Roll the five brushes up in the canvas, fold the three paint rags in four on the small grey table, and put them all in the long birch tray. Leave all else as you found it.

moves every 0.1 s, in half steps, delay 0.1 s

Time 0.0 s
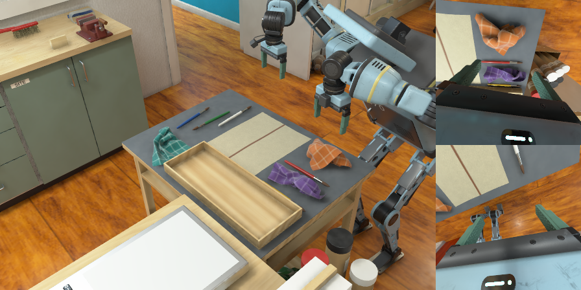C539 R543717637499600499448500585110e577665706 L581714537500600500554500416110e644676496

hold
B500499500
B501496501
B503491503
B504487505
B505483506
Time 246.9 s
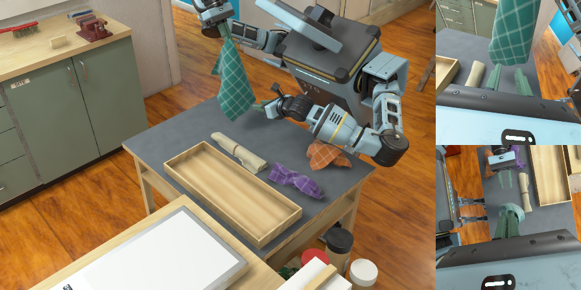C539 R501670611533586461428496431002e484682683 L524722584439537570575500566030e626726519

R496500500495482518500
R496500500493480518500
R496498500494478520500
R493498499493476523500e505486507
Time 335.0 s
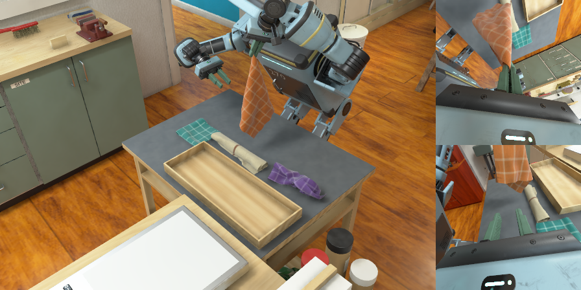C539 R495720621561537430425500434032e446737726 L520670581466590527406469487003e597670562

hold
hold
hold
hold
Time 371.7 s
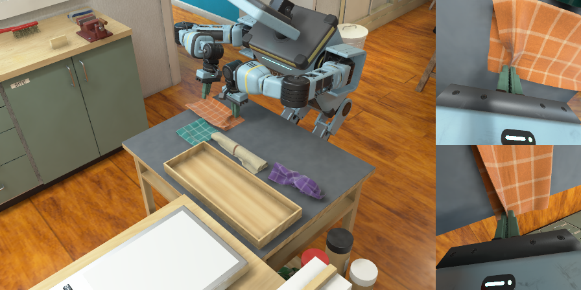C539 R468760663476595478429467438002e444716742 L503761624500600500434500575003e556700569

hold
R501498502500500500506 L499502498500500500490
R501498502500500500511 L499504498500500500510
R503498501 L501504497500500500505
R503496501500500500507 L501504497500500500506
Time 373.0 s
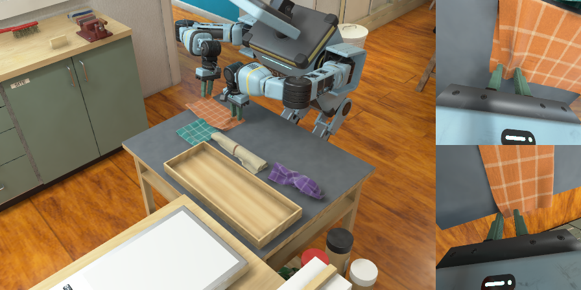C539 R470759664484596478427474437023e445714746 L504762622500600500434500575026e557700567

R503490507498500486500 L504500494
R502486510496504486500 L504500494500500500500
R501484513494504487500 L505492496
R499482513494504487503 L504484498
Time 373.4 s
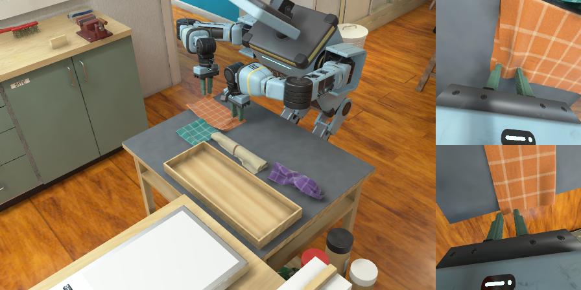C539 R471756666495597477425481437023e447714751 L505762621500600500434500575031e558700567

R497482512495504489500 L504476498
R497482512497504488500 L504472498500500500503
R498484510498504490500 L504474498
R499488507498504494500 L502480499
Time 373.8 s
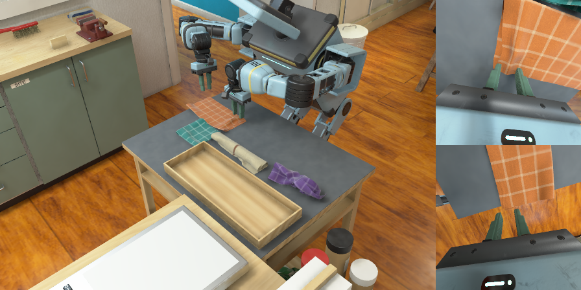C539 R471753669503596474421486440026e449714757 L506758621500600500434500575034e560698566

R500496504498502496500 L502490499
hold
R500500500 L500500500
hold
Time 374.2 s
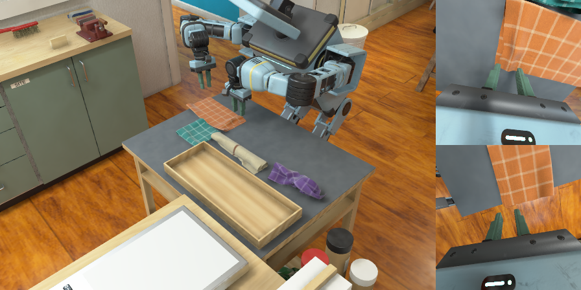C539 R470751670506596473420488441026e450714759 L507755621500600500434500575034e560696566

L500498500
R496500502498504496500 L504494494
R493498503496508491500 L507488486
R491498504494510485500 L511482480
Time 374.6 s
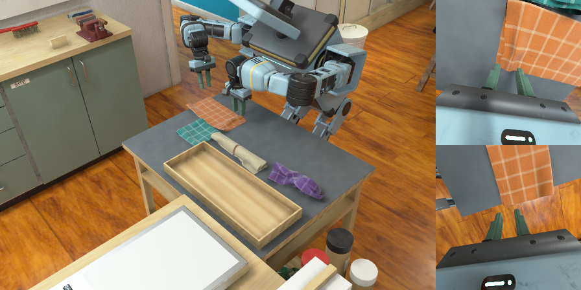C539 R470751670507596472419489443026e450714760 L507754620500600500434500575034e561696566

R490498507495512483500 L512478477500500500503
R488496507494514481500 L516476476e526482489
R486496508491518480503 L516472471
R484496509490518476500 L517470469
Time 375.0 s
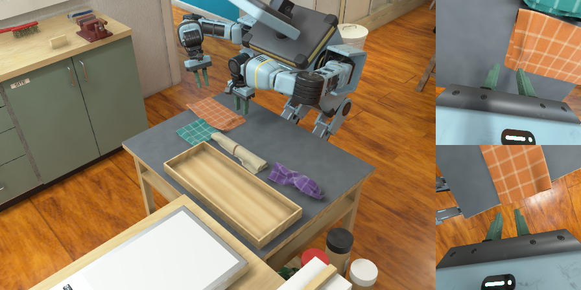C539 R467750672517592466413498451026e453715765 L510749615500600500434500575037e566694563

R482494508491518474500 L519468468
R482494508491520474500 L522470464
R483496507491522474500 L521468463
R483494507491522474500 L521468463
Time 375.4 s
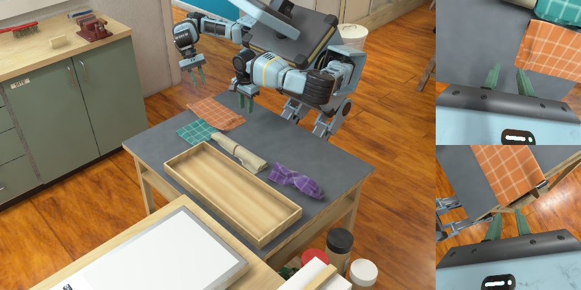C539 R464749673529585456408513464029e457716772 L515742607500600500434500575037e573691560

R483494505490520472500 L521472463500500500503
R485494505490520472500 L522474460
R486496502491520474500 L523476462
R487494499490520476500 L523480462
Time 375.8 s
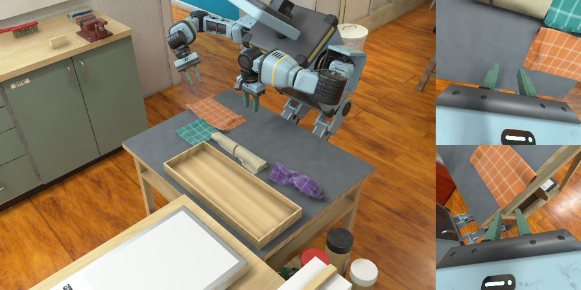C539 R460748674538575445408531477029e461716778 L520736599500600500434499575040e581690556

R488496498491518475500 L521486463
R492500497494516472500 L521492458
R496504495498512470500 L522498455
R497508493502510469500 L524502450e543506488
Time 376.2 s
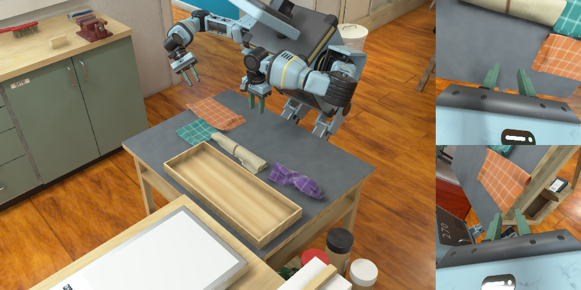C539 R458748674545563437413548487029e463716780 L525733591500600500434499575040e589691554

R498510490501510467500 L527502447
R500514489501510467500 L527502447
R498514490501510467503 L528502444499500498503
R498516490500510465500 L529500442
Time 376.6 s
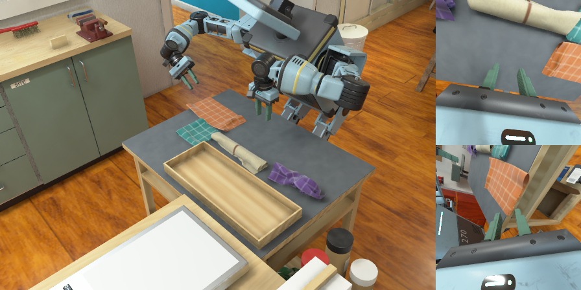C539 R458750672555550433429570494032e461718778 L531734578500600500434500575042e601694551

R498516490500510465500 L529500442
R497518488501510467500 L529502442
R495518489501512467500 L528502440
R496518491501512467500 L527502442e539506498
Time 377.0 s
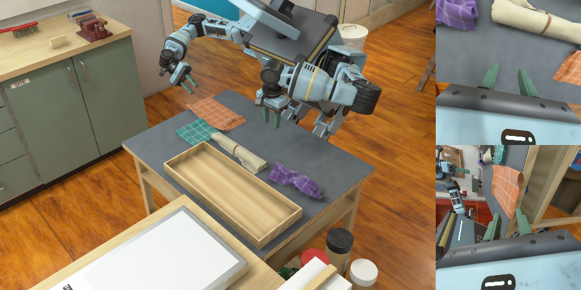C539 R457754670561537430446584499032e460721776 L537734567501600500434500575043e608696550

R496518491501510467500 L526502445
R496516491500508474500 L523500453
R497514493499506478500e497520493 L520502461
R499510492500506480500e500528496 L517500464
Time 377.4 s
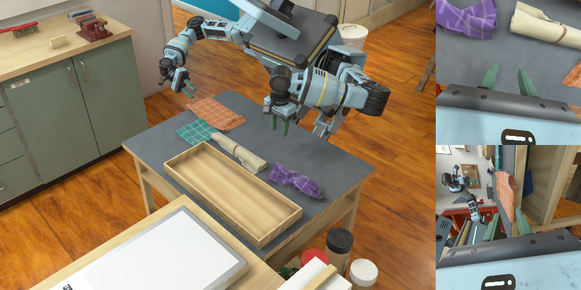C539 R456757668562524426466594502032e459723774 L543734556501600500434500575043e616698549

R499512492501506478500e506540499 L518500462
R497514493501508478500e508546499 L519500459
R495516493501508478500e511546500 L520502461
R496512495500506480503e511540500 L519502463
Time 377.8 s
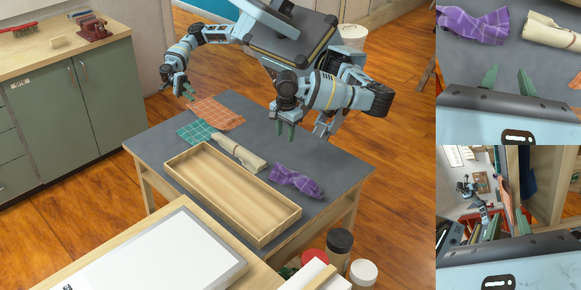C539 R456760666562514423483598505032e460731773 L547735547501600500434500575043e620700550

R498508494499504483500e507530497 L515500469
R498508494500504485500e506524498 L511502476
Re504514498 L505500487
L502500495
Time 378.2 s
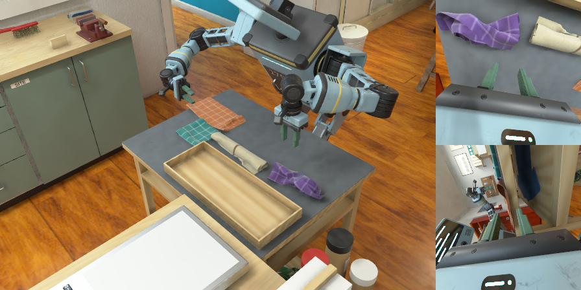C539 R455762665560507420495600505035e461738773 L550735541501600500434500575043e623701550

R500500500
hold
hold
hold
R508500492499500498496
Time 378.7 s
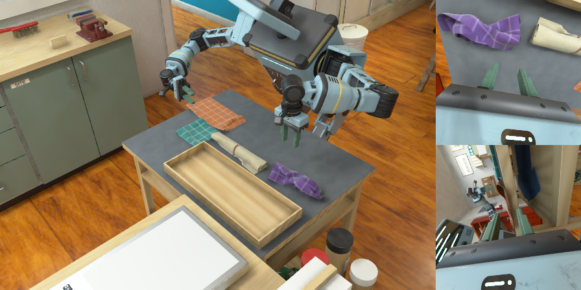C539 R455762665560507421495600505035e461739773 L551735541501600500434500575043e623701550

R514502483499498498493
R518502477e504530489
R518502477497498499500e506534489
R518502481e505526491
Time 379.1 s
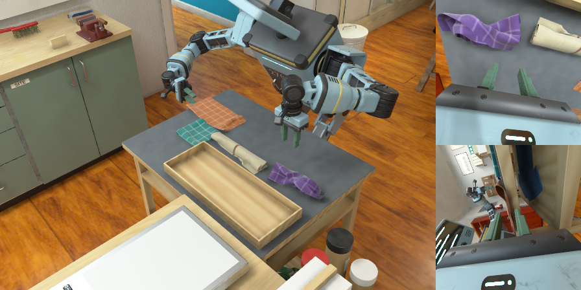C539 R458762661561506421496600505028e462742771 L551735541501600500434500575043e623701550

R513500485500500500496e503518492
R511498486e504516494
R510498489e502512495
R507498491e502512495
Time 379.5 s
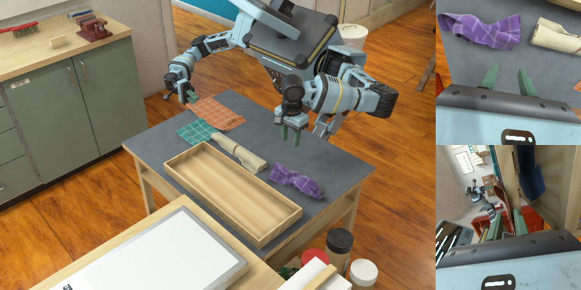C539 R461762658561506421496600504024e463747769 L551735541501600500434500575043e623701550

R506500493e503512497
R505500496
R502500499500500500497
R500500500500500500497
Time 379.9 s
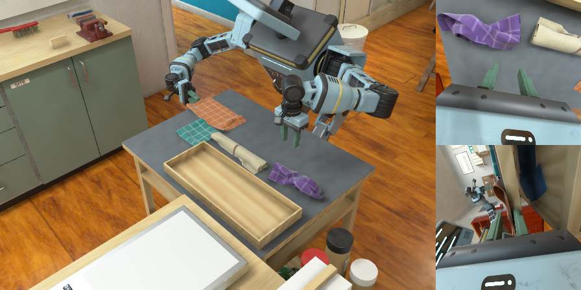C539 R462762657561506421496600504023e463749769 L551735541501600500434500575043e623701550

hold
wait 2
R500500500500500500497
hold
R500500500500500500497
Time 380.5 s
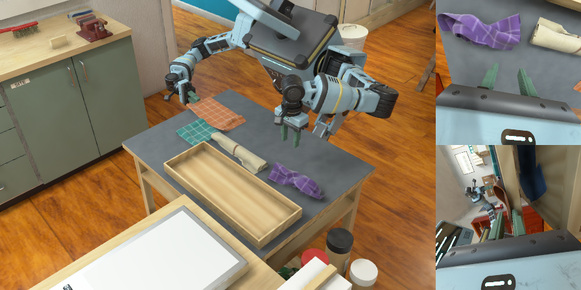C539 R462762657561506421496600504018e463749769 L551735541501600500434500575043e623701550

hold
R500500500500500500497
hold
R500500500500500500497
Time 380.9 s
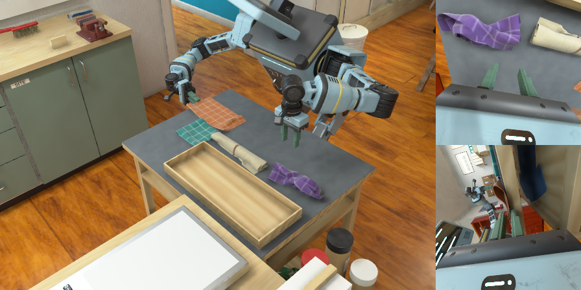C539 R462762657561506421496600504012e463749769 L551735541501600500434500575043e623701550

hold
R500500500500500500497
hold
hold
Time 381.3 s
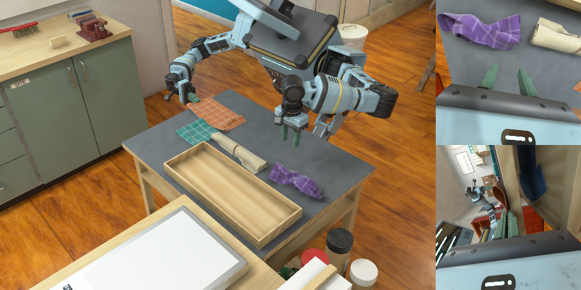C539 R462762657561506421496600504003e463749769 L551735541501600500434500575043e623701550

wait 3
R502494499504500505500
R503488497510500509500e496488502
R502482495514500511500e494486501
R504478494517500514500e489476500
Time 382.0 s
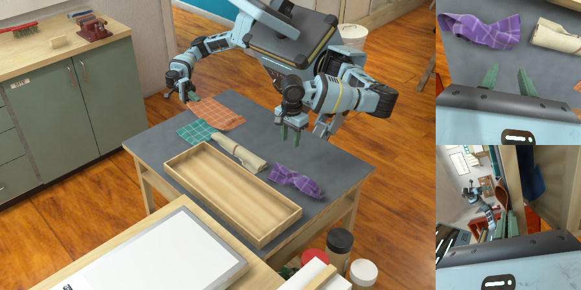C539 R463760656561512422492599509003e463748769 L551735541501600500434500575043e623701550

R504472494521500517500
R506470493524498520500
R506470493524498520500
R506470493524500520500
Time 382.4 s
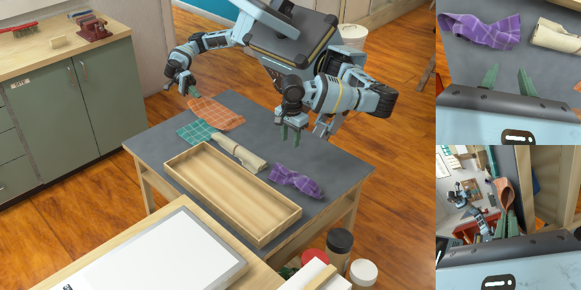C539 R464754655558532426478595524003e459741768 L551735541501600500434500575043e623701550

R506472493524500520500
R506472493524500520500
R508474488524500520500
R511474484524500520500
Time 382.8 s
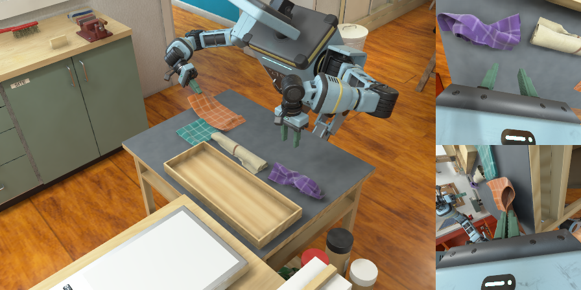C539 R465748653550556434463583542003e454735762 L551735541501600500434500575043e623701550

R514474483525498522500
R514476483525500522500
R515476480525500522500
R516476478524500520500
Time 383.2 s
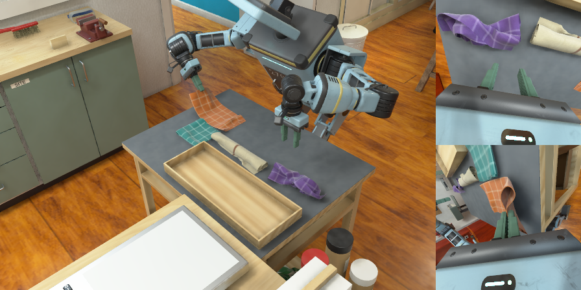C539 R468743650541573445452569555003e450733753 L551735541501600500434500575043e623701550

R516478478524500520500
R517482479524500520500e480464424
R518484477524500520500e482456429
R518488477521500519500e488458431
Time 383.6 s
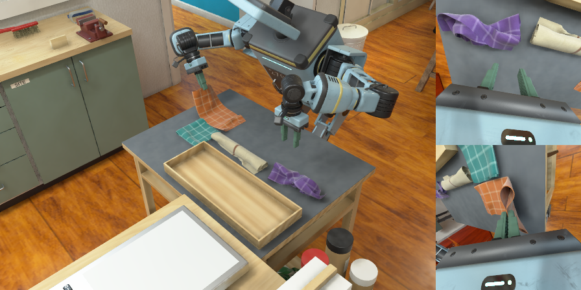C539 R472738644527588461442547566003e444725733 L551735541501600500434500575043e623701550

R519492474521500517500
R521492473520500515500
R521492473518500516500
R523492473518500516500
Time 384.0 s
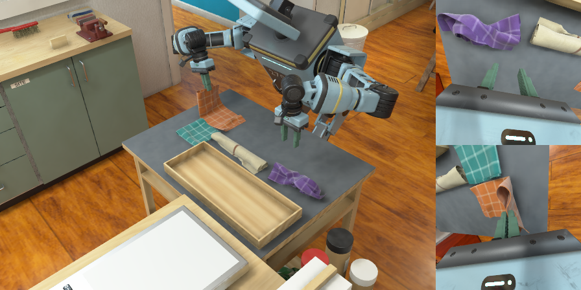C539 R476736639516595473438531572003e443720721 L551735541501600500434500575043e623701550

R523494473518500516500e510456432
R524498470520498515500e513446435
R527502466517498514500e517442440
R530506463516500513500e521442438
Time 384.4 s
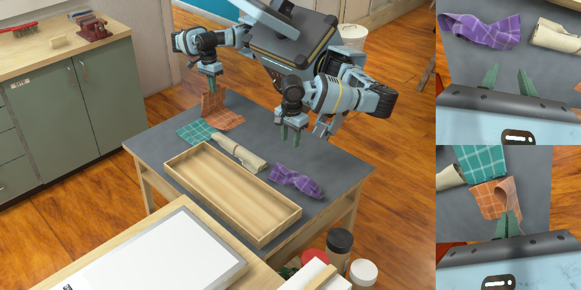C539 R482736632503599488434511574003e446708703 L551735541501600500434500575043e623701550

R529506461515500513500e526448440
R532512462515500513500e532452438
R530512463515500513500e537456436
R529512466514500511500e538468438
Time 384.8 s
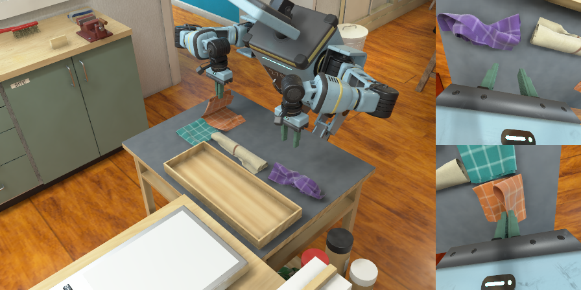C539 R488738625494600498434498575003e451699693 L551735541501600500434500575043e623701550

R522514471513500510500e535472450
R518518477511500510500e534474457
R515520480511500510500e531484460
R514520481511500510500e529494461
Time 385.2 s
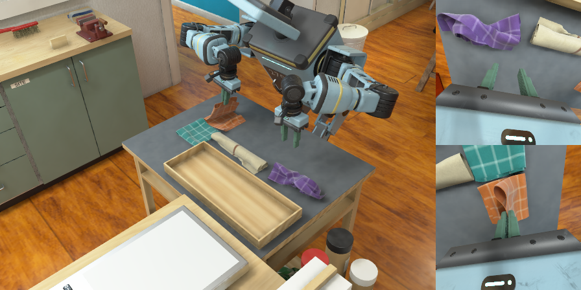C539 R493741619486599508435485574003e459693681 L551735541501600500434500575043e623701550

R514522483510500509500e527502462
R514524483510500509500e531494465
R511526484510500509500e533482470
R510526487508500508500
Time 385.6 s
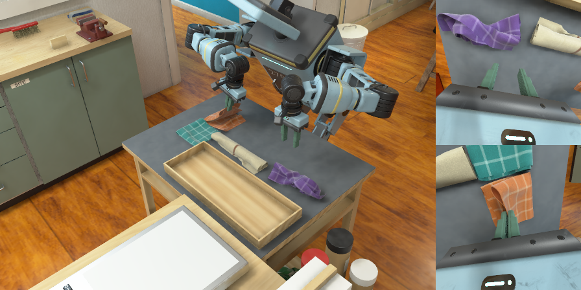C539 R496746615479596516437474573003e466691673 L551735541501600500434500575043e623701550

R510528487505500507500
R509532490504500505500
R507534491505500502500
R505534491503500503500
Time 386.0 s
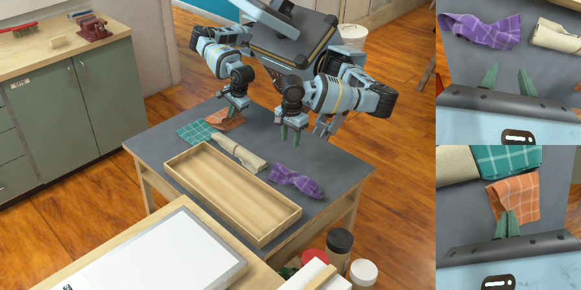C539 R498752613475595520438468572003e471692668 L551735541501600500434500575043e623701550

R506532493503498503500
R505524496
R503512497
hold
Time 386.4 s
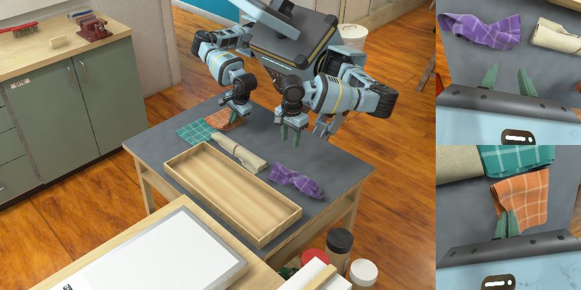C539 R499759611474594522438466570003e473696664 L551735541501600500434500575043e623701550

R500500500
hold
R500500500500500500507
R499498503
R495496504500500500511
R493494505
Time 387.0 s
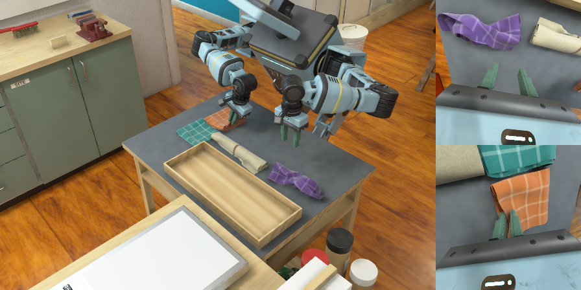C539 R499759611474594522438466570010e473696664 L551735541501600500434500575043e623701550

R496492506
R503484501
R507476495
R508470494e512478497
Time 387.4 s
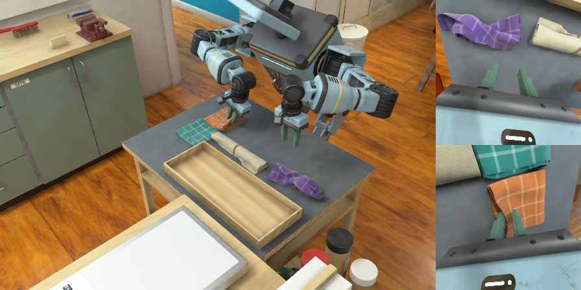C539 R499756612474594522438466570018e472695665 L551735541501600500434500575043e623701550

R509466496500500500503
R504466500496494500500
R500466504488488498500
R499464507483482496500
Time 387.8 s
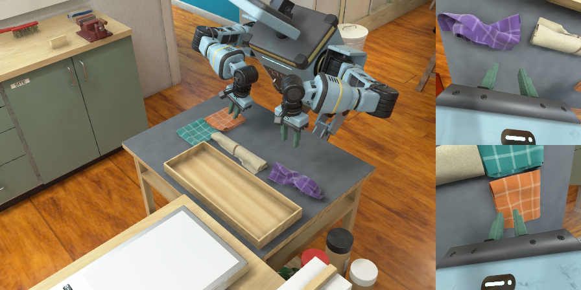C539 R500749612473594519435468569021e473689667 L551735541501600500434500575043e623701550

R499464507479476496500
R497466508479474496500
R497468508479474496503
R498474505481478497500
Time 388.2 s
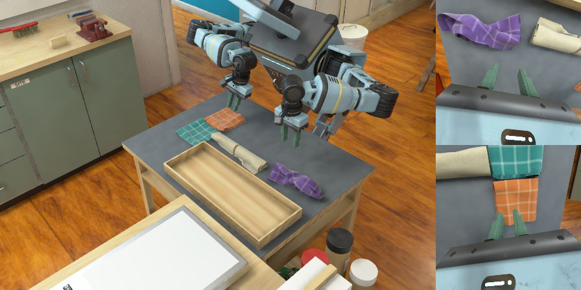C539 R500742613474597502425478562021e468686674 L551735541501600500434500575043e623701550

R499480503486484497500
R499490503493492499500
L500500500
R500500500
